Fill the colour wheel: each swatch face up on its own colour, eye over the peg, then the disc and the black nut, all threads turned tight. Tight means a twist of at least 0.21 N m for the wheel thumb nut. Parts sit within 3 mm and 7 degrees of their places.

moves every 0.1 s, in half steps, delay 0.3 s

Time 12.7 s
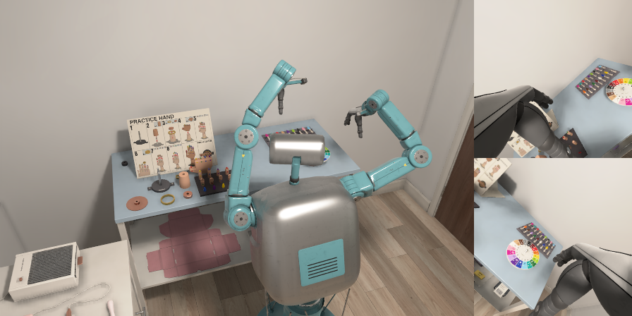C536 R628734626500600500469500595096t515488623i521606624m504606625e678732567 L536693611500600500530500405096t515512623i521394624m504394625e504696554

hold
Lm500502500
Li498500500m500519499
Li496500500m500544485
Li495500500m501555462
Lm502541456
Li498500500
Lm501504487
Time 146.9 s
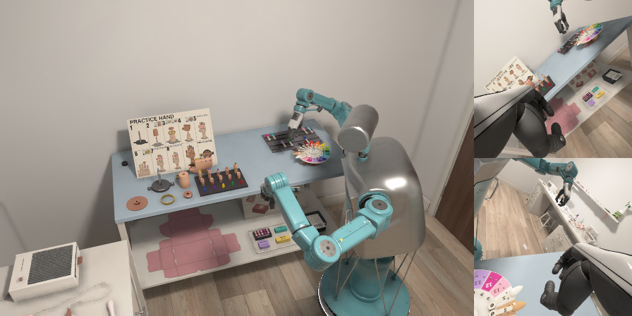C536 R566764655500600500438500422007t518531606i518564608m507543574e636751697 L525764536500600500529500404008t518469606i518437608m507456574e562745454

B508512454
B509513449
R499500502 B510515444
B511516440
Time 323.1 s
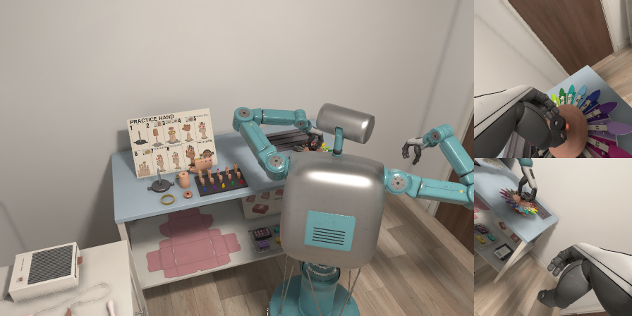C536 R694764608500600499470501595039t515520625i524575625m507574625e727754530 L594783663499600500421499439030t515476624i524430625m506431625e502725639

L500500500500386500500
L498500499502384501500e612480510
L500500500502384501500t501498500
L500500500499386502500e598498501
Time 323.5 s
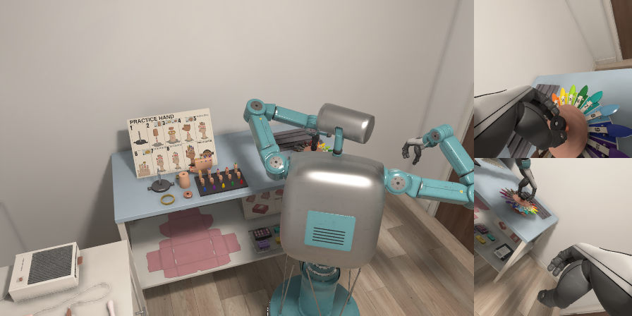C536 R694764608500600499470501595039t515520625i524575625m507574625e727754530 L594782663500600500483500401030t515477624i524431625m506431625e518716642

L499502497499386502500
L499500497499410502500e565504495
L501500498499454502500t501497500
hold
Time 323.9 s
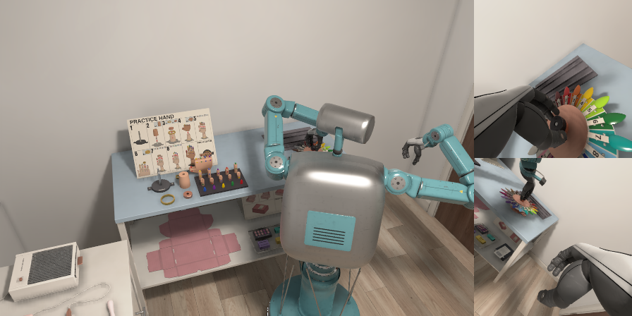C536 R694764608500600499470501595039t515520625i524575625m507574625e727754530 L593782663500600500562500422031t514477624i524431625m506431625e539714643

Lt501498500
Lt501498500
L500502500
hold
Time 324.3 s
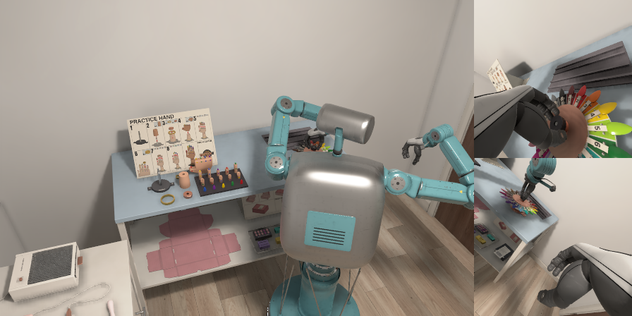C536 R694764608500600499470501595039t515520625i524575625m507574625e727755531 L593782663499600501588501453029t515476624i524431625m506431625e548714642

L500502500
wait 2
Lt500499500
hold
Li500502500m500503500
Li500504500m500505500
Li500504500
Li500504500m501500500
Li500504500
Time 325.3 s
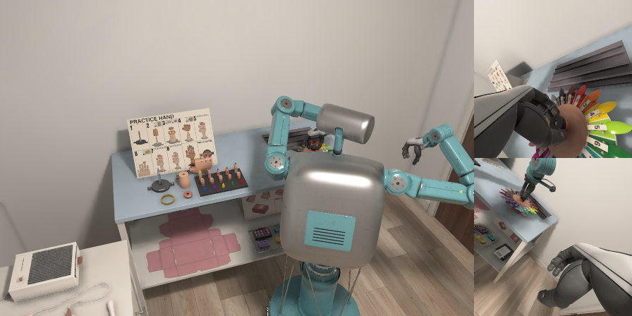C536 R694764608500600499470501595039t515520625i524575625m507574625e727755531 L593782663499600500588501453028t516475625i524432625m506433625e548714642

Lt500497499i499500500m500502499
Lt500493499i499501500m500505499
Lt500491498i499502499
L500500500500508500500i500503499
L500500500500546500500i500504499m499505498
L502502501498588499500t500492498
L502502501498608499500t500491498e420488499
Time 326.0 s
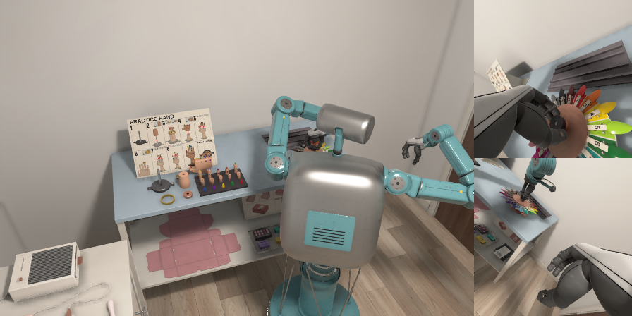C536 R694764608500600499470501595039t515520625i524575625m507574625e727755531 L593782663499600500588501452024t515474624i523435625m507434626e548714642

L500500500500612500500t500490498i499504499m500505498
L500500500500614500500t500489498e395504494
L502500501500614500500i499504499
L500500500500614500500e390528486
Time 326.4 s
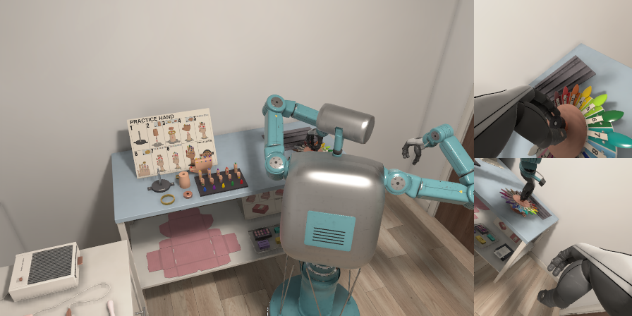C536 R694764608500600500470500595039t515520625i524575625m507574625e727754531 L594782663500600500543500410023t516474624i524436625m506435625e537713643

L500502500498612499500
L500502500498604499500e421532482
L501502503498596499500
L501500503500590500500
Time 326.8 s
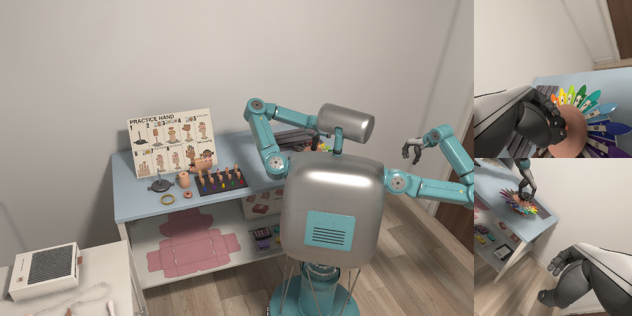C536 R694764608500600500470500595039t515520625i524575625m507574625e727754530 L594782663499600501461500408023t516474625i524436625m506435625e515716641

L501500503500584500500
L502500501500582500500t498489497e492560516
L502500501498588499500e506586528
L501502503498596499500e529594535
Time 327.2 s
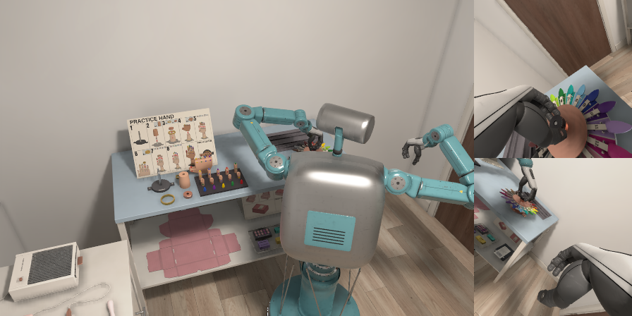C536 R694764608500600500470501595039t515520625i524575625m507574625e727754530 L594783663499600501411499455023t516474625i523436625m506435625e502723638

L501502503497604501500
L502502501499610502500
L502502501499614502500
L502502501499616502500e605506527
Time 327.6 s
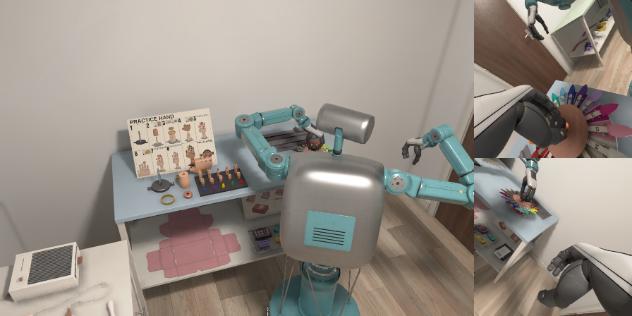C536 R694764608500600500470501595039t515520625i524575625m507574625e727754531 L594783663500600501402500519023t517474624i524436625m506435625e503738643

L503500499497590501500e586490517
L503500499497546501500t496490498
hold
hold
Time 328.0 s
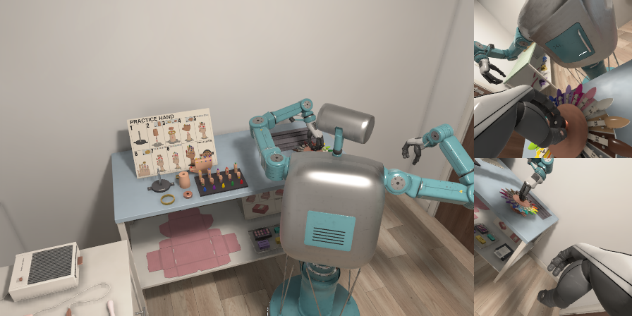C536 R694764608500600499470501595039t515520625i524575625m507574625e727754531 L594783663500600501446499584023t517473624i524435625m506435625e521744650

hold
Lt498495498i500503499m500503499
Lt501500500i500499500m500501500
Lt500501500m500499500
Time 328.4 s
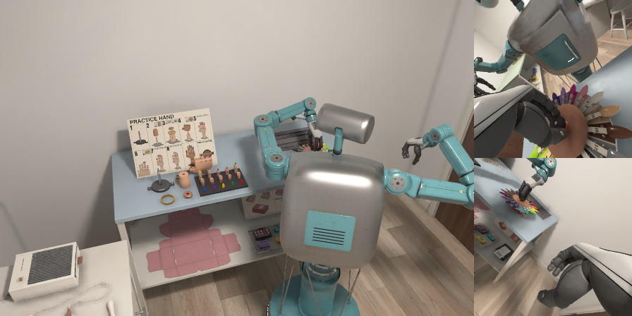C536 R694764608500600499470501595039t515520625i524575625m507574625e727754531 L593783663500600500456500590023t516474625i524435625m506435625e527743651

Lt500501500i500498500m500498500
Lt499502500i500498500m500497500
Li500498500
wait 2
L500500500502474501500
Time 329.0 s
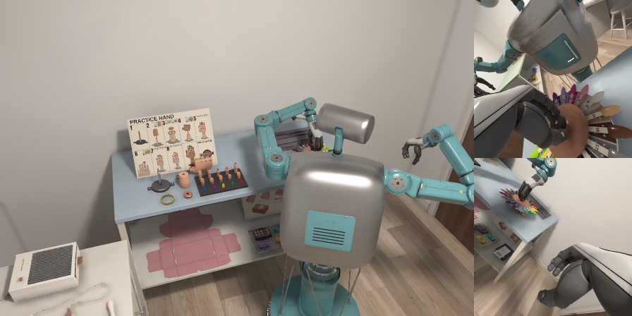C536 R694764608500600499470501595039t515520625i524575625m507574625e727754531 L594783663500600500456500590028t517476625i524433625m506433625e527743651

L500500500502430501500
L499500502500398500500e406490477
L499500502499388497500t499499500i500499500
L500498500499390497500
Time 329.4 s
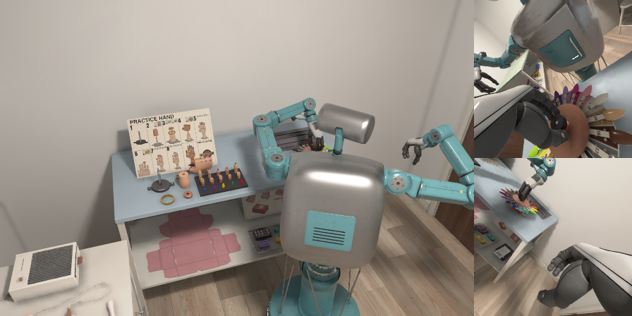C536 R694764608500600499470501595039t515520625i524575625m507574625e727754531 L594783663499600501444499583030t517477625i524432625m506431625e525743651

L500498500501396498500e434464466
L500498500501404498500e457444469
L501500498499410497500
L500500500499412497500
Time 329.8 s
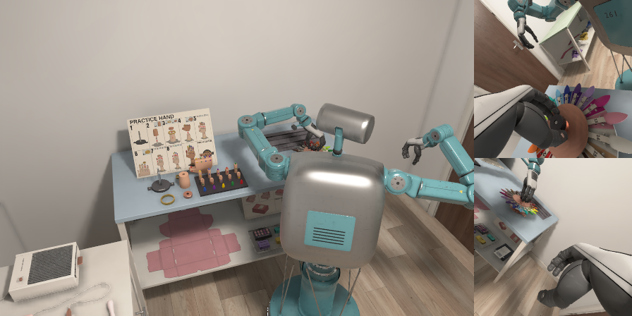C536 R694764608500600499470501595039t515520625i524575625m507574625e727754530 L594783663499600500402499518030t516477625i524431625m506431625e507740645

L500500500501410498500e511454492
L500498500501410498500
L500498500500408500500e544456507
L501500503500398500500
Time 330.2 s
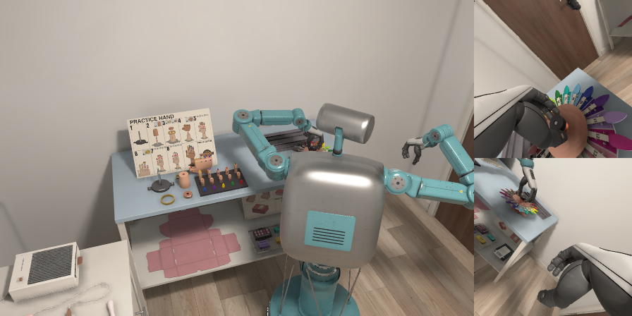C536 R694764608500600499470501595039t515520625i524575625m507574625e727754530 L594783663499600500412499453031t515477625i524431625m506431625e501730640

L502500501500390500500e589460519
L502500501501386498500
L499500502502384501500e611472512
L498500499501384503500
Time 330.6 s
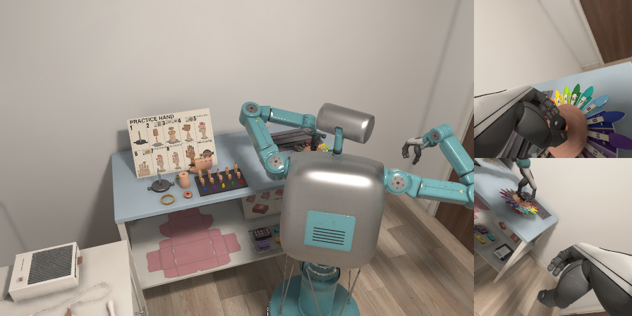C536 R694764608500600499470501595039t515520625i524575625m507574625e727754530 L594783663500600500464500407030t515477625i524431625m506431625e510721641

L498500499499386502500e603490501
L499500497499386502500t500498499e598482489
L499500497500394500500
L501500498502432501500
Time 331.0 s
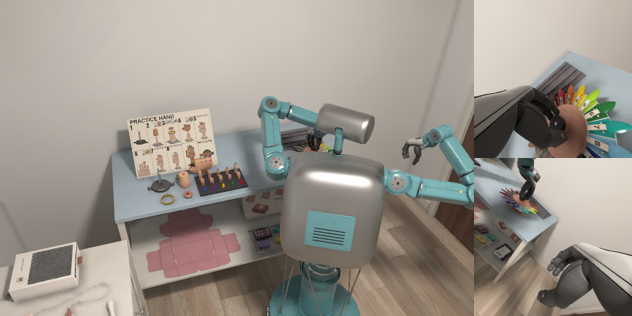C536 R694764608500600499470501595039t515520625i524575625m507574625e727754531 L594783663500600500545500411031t515477625i524431625m506431625e532716644

L500502500t500499500
hold
hold
hold
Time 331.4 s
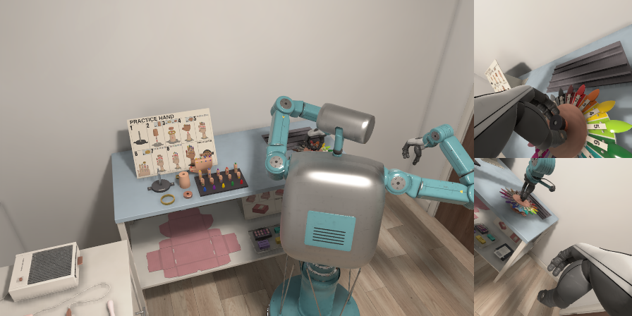C536 R694764608500600499470501595039t515520625i524575625m507574625e727754530 L593783663500600501588501453030t515476624i524431625m506431625e547715643

Lt501498500
Lt501500500i500505500m500505500
Lt500501500
Li500505500m500505500
Li500506500m500500499
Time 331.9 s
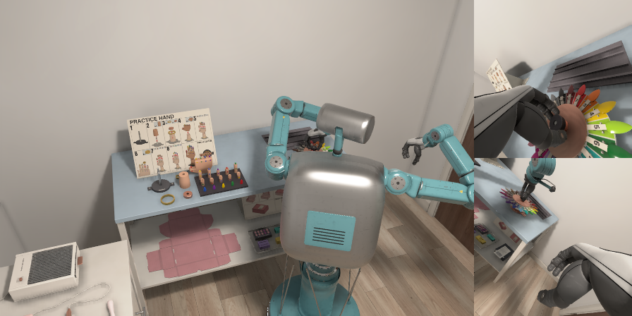C536 R694764608500600499470501595039t515520625i524575625m507574625e727754530 L593783663500600501588501453030t515476624i524431625m506431625e548715643

Lt500497500i500501500m500501500
Lt500493499i499502499m500503499
Lt500492499i499503499m500505499
Li499504498
L500500500498524499500t500493498i499505498m500505498
L502500501498568499500i499505499e459484497
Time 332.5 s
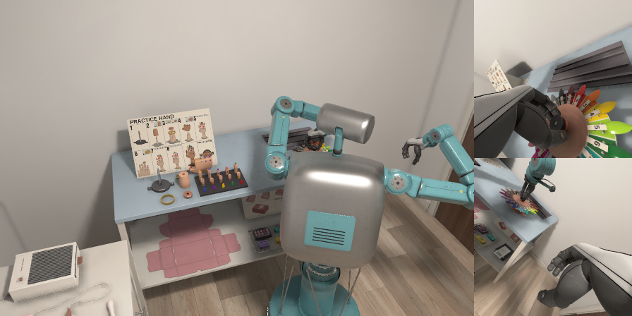C536 R694764608500600499470501595039t515520625i524575625m507574625e727754530 L593783663500600501588501453025t515476624i524436626m506435626e548715643

L502500501500602500500
L502500501500612500500t500492499
L502500501500612500500t501491499m500505499e405502496
L500500500500614500500t501489498i500505498m500506498
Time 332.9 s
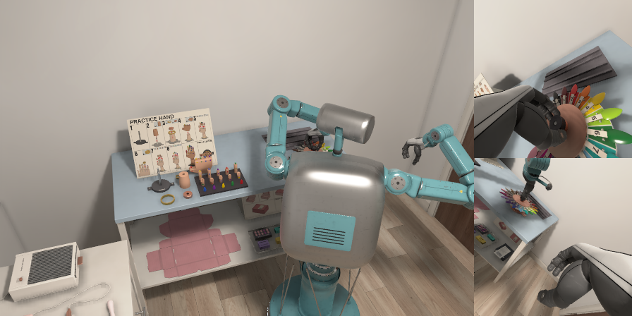C536 R694764608500600499470501595039t515520625i524575625m507574625e727754530 L593783663500600500568500427024t515476624i524436625m506436625e544713643

L501500498500614500500e387524489
L501502498500614500500
L501500498500608500500i499505499
L500500500500600500500e435526482
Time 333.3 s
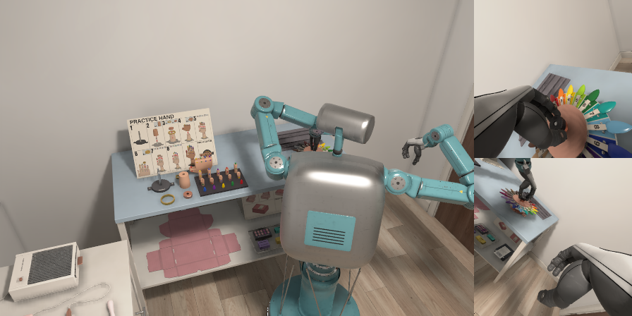C536 R694764608500600500470500595039t515520625i524575625m507574625e727754530 L594783663500600500491500400024t515476624i524437625m506436625e524714642

L500502500497592501500
L500500500500586500500
L502500501500584500500e484548510
L502500501500586500500e497578523
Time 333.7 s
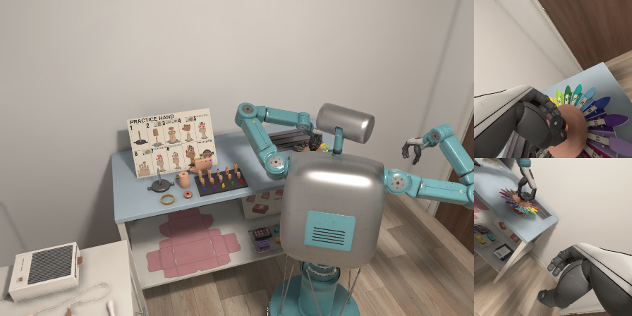C536 R694764608500600500470500595039t515520625i524575625m507574625e727754530 L594783663499600500424500435024t516476624i524437625m506436625e505721639

L502500501500592500500e515598532
L500502500500600500500
L500502500499608502500t498488497
L500502500499614502500
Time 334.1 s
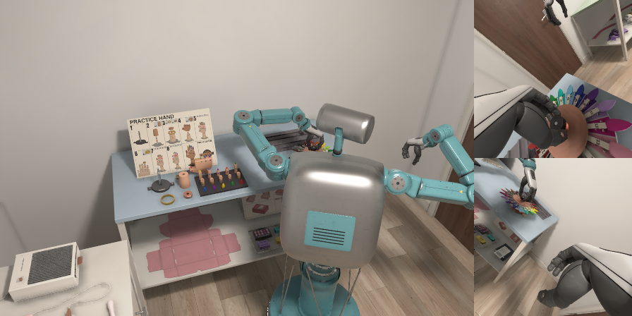C536 R694764608500600500470501595039t515520625i524575625m507574625e727754531 L594783663500600500400500491024t516476624i524437625m506437625e501731641

L500502500499616502500
L500502500499608502500e601498522
L501500498499568502500t497490498
L503500499501526503500
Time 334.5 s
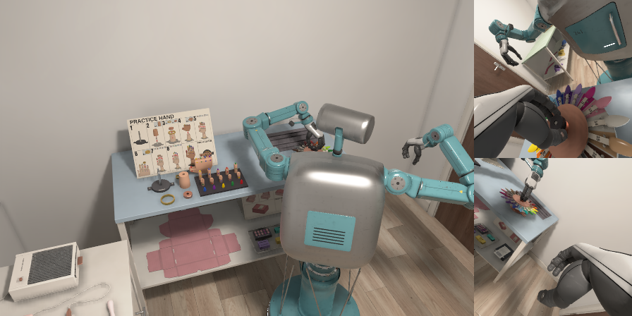C536 R694764608500600500470501595039t515520625i524575625m507574625e727754531 L594783663500600500424500565024t517475624i524436626m506437625e513743648

hold
L502500501
Lt498492498i499504499m500504498
L502500501502502501500t499497500i500501500m500501500
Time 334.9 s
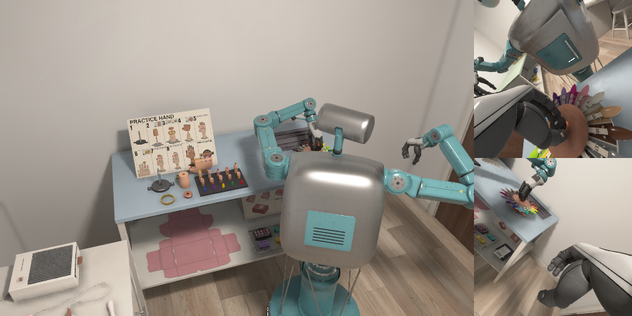C536 R694764608500600499470501595039t515520625i524575625m507574625e727754531 L594783662501600499456501590024t516476624i524436626m506437625e527743651

Lt500501500i500499500m500499500
Lt500501500i500499500m500499500
Lt500502500i500498500m500498500
Lt500502500i500498500m500498500
hold
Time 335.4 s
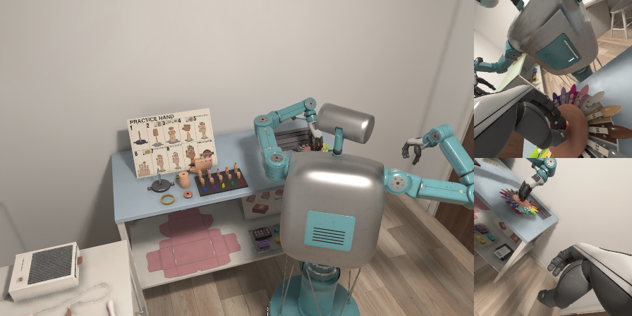C536 R694764608500600499470501595039t515520625i524575625m507574625e727754530 L594783663501600500456500590026t516477625i524435626m506436626e527743651

Lt499500500i500497500m500497500
L498500499500492500500t499498500m500497500
L500502500500452500500t499497500
L499502502500410500500e415492481
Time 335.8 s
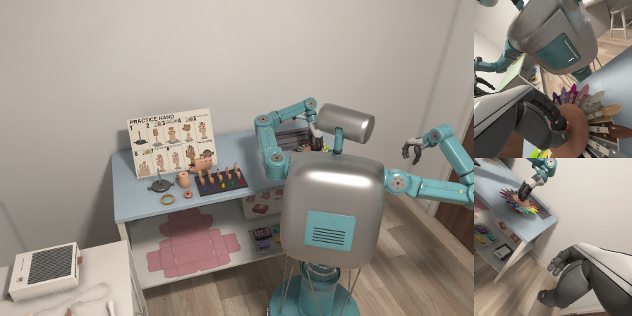C536 R694764608500600499470501595039t515520625i524575625m507574625e727754530 L594783663500600500456500590030t516479625i524433626m506433625e527743651

L499500502500390500500
L500498500500386500500
L500498500501392498500e425468466
L500498500500400496500e445452467
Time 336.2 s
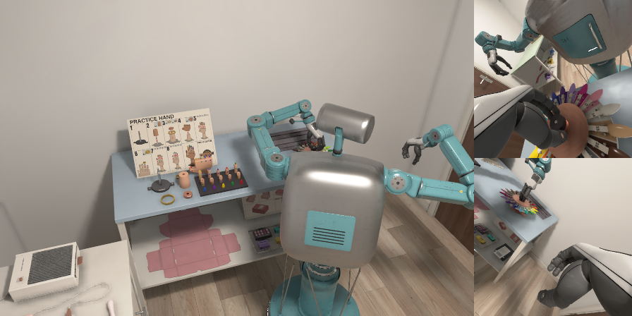C536 R694764608500600499470501595039t515520625i524575625m507574625e727754530 L594783663499600501422499563030t515477625i524431626m506431625e518743649

L501498498500406496500
L501498498499410497500
L500500500501412498500e502452487
L500500500501414498500t501499500e522448493
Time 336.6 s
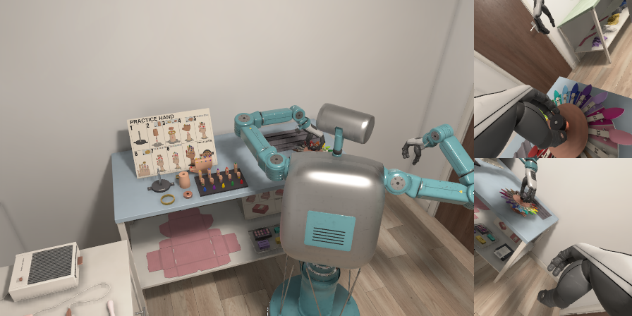C536 R694764608500600499470501595039t515520625i524575625m507574625e727754531 L594783663499600501400499491031t515477625i524431626m506431625e503736642

L501498498500414500500
L502500501500406500500t501498500
L501500503500396500500e577460517
L499498502501390498500t500499500
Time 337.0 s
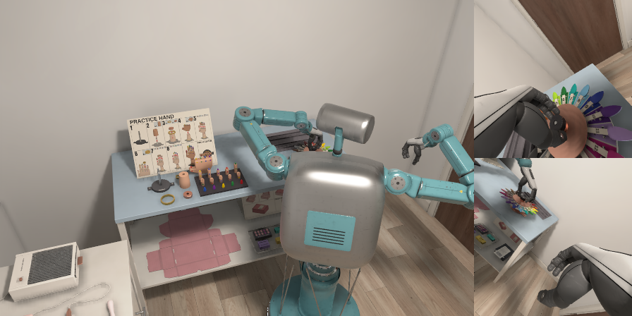C536 R694764608500600499470501595039t515520625i524575625m507574625e727754530 L594783663500600501425500434031t515477625i524431626m506431625e502726639

L500498500500386500500e607468514
L500502500500384500500
L500500500501384503500e606490507
L498500499499386502500e603488496
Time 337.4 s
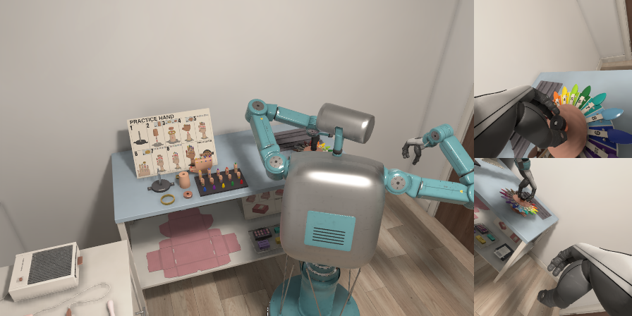C536 R694764608500600499470501595039t515520625i524575625m507574625e727754530 L594783663501600500491500400031t515477625i524431626m506431625e517718642

L500500500499386502500t501498499e590488490
L501500498499406502500t501498499
L502500496500450500500
hold
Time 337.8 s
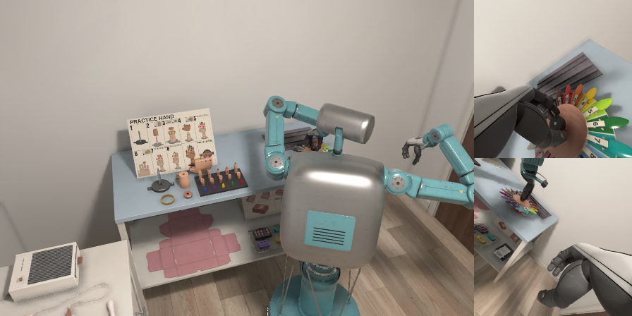C536 R694764608500600499470501595039t515520625i524575625m507574625e727754530 L593783663500600500569500427031t515477625i524431626m506431625e539715644

hold
L500500500t501499500
hold
Lt501500500
